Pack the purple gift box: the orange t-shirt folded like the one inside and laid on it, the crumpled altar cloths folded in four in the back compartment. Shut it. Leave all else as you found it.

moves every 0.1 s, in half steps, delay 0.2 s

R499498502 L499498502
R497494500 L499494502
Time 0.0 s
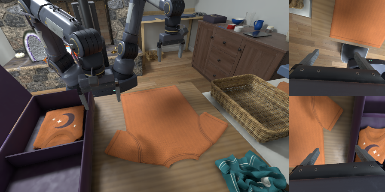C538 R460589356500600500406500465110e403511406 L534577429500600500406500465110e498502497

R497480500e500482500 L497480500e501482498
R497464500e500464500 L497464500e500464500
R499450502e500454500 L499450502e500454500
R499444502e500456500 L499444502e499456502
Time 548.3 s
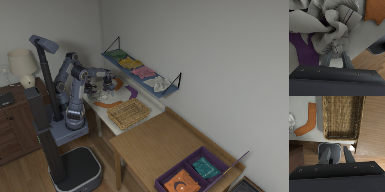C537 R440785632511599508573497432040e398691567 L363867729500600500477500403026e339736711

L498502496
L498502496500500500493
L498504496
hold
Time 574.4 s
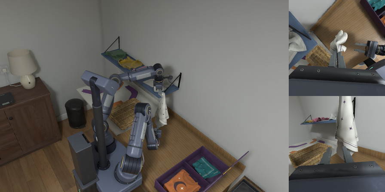C537 R536800560513504599599500487034e508723510 L543742585516598512488514402002e459702561

R500496518
R500496527
R502496530
R502498535
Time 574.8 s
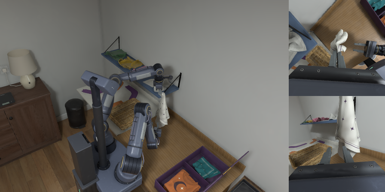C537 R536799564513504599599500487034e507722510 L543742585516598512488514402002e459702561

R500498536
R501498538
R502498539
R502498539
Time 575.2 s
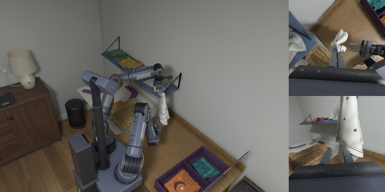C537 R537799572513504599599500487034e506722510 L543742585516598512488514402002e459702561

R503498537e488508508
R504498534e491510509
R504498531
R504500527
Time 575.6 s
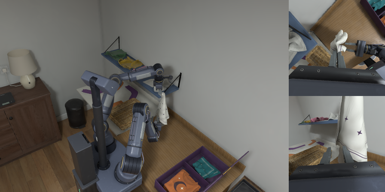C537 R538799580513504599599500487034e504724512 L543742585516598512488514402002e459702561

R502500521
hold
R498498501
L498498496
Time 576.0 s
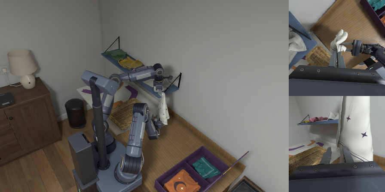C537 R538799585513504599599500487034e504725513 L543742585516598512488514402002e459702561

hold
hold
hold
R501498497
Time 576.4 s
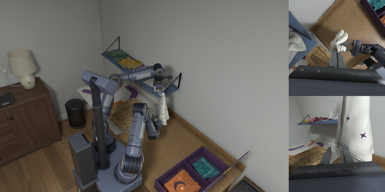C537 R538799585513504599599500487034e504725513 L543742585516598512488514402002e459701561

hold
hold
hold
hold
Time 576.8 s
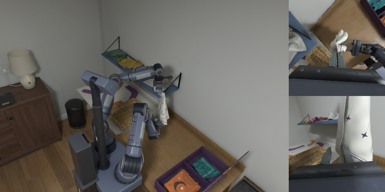C537 R538799585513504599599500487034e504725513 L543742585516598512488514402002e459701561

hold
hold
hold
hold
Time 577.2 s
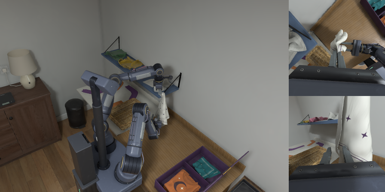C537 R538799585513504599599500487034e504725512 L543742585516598512488514402002e459701561

hold
hold
hold
hold
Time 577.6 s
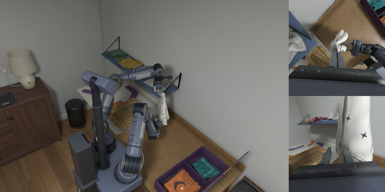C537 R538799585513504599599500487034e504725512 L543742585516598512488514402002e459701561

R500498496500500500493
R501498493500500500486
R501496493
R501498493502500499480
R501498493
R501500493500500500500
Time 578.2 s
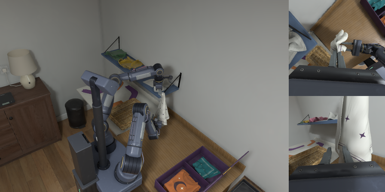C537 R539799585513504599599500487019e505725512 L543742585516598512488514402002e459701561

hold
R500498496
R501498497500500500494
hold
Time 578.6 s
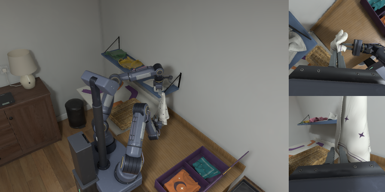C537 R539799584513504599599500487014e505725512 L543742585516598512488514402002e459701561

R499498498
R498498496500500500495
hold
hold
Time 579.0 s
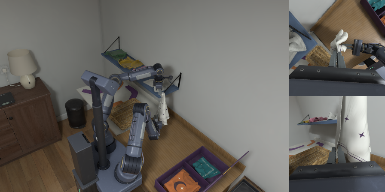C537 R539799584513504599599500487002e505724512 L543742585516598512488514402002e459701561

R499498498
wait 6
R497498486496502500500 L496498497500502500500
R497498472492504502500 L496500496500504500500
R496496462487506502500 L495500494500506500500
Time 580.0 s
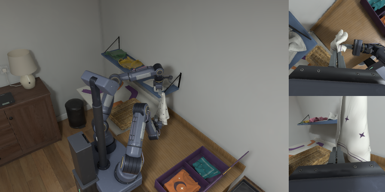C537 R539799583513505599599500487002e505724512 L543742585516598512487514402002e459701561

R495496460487506502500 L494500492502506499500
R495496460486506503500 L492498493502506499500
R496496457486506503500 L491498496500506500500
R495494455483508502500e479466468 L493500495500508500500
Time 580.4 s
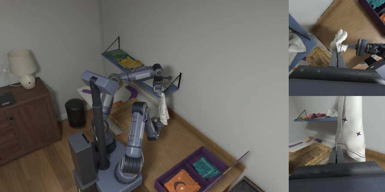C537 R538799575517514597598500483002e503717507 L542743584517598512483515403002e457701561

R495494453483508502500e476464465 L492502493500508500500
R494492452482508504500 L489500492502508499500
R494490452482506504500 L487500491502508499500
R494490452479506504500 L487500491500510500500
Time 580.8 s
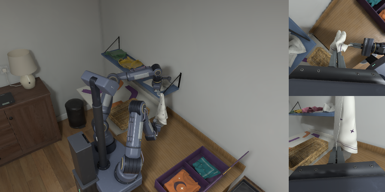C537 R537798566522526594597500477002e499709499 L540743583518598511478515404002e455700562

R493488450478506504500 L487502491500510500500
R493486450478508504500 L487500491500508500500
R495482449479508506500 L484500490500508500500
R496480448477506507500 L483502488500510500500
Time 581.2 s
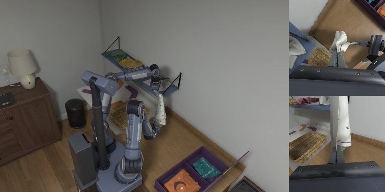C537 R536796556525541588596499473002e496700485 L538744582518598510471515405002e451699561

R497478445476506505500 L483502488502512499500
R499476445474506506500 L483502488502512499500
R499474445474504506500 L481502489500510500500
R502468445472504507500 L480502487500510500500
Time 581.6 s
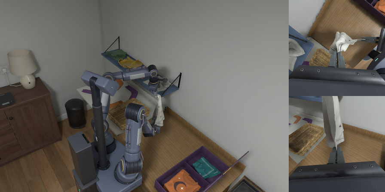C537 R535791545526557578595499469002e496691465 L534744580519598509464516408002e447698561

R503468447472506507500 L480502487500510500500
R504464449472506507500 L479502488500512500500
R504464449472504507500 L479504488500512500500
R506462454474504506500 L478504487500512500500
